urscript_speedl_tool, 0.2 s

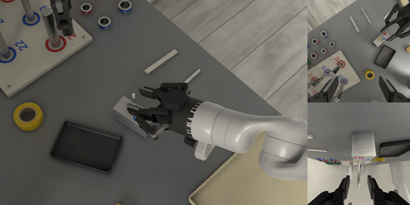R -4 755 414, -76 42 50, -55 0 -84, 41. L -151 606 524, 2 100 -1, 19 -2 -98, 85. Camera 855, 2 88 48, 100 -2 0

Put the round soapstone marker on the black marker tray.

speedl(in_tool([0.000, -0.001, 0.004, 0.00, 0.00, 0.00]), a=5) # right
rq_move(134) # right
speedl(in_tool([0.000, 0.000, 0.000, 0.00, 0.00, 0.00]), a=5) # left
rq_move(0) # left
